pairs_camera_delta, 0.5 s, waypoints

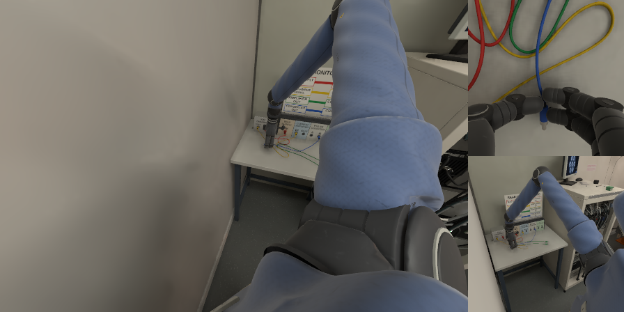R 231 -73 1068, -1 76 65, -14 64 -75, 0, tips 0 -15 159, 15 4 159, -15 11 160. Base. Head -39 40. Camera 662, 0 -76 -65

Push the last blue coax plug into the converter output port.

position x=+101 y=-32 z=-37 rotation rx=-3.1 ry=+17.2 rz=+17.6 thumb thumb_x=+0 thumb_y=+11 thumb_z=-7 index index_x=+0 index_y=-7 index_z=-4 middle middle_x=+0 middle_y=-10 middle_z=-4 | base forward=+0 left=+0 turn_left=+0.0
